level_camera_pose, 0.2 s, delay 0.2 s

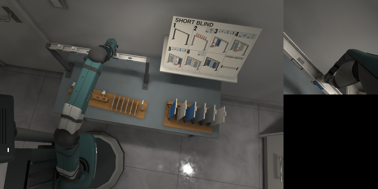R -132 933 492, 17 99 2, 17 -5 98, 0, tips 14 43 124, 16 53 126, 6 44 66. Base. Camera 1316, 1 96 27, 100 -1 0
R467733373517599502517495598000t500500500i500500500m500500500 B500500500

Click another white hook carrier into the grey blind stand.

R467730373516599500517498599000t503515494i503483493m500501498
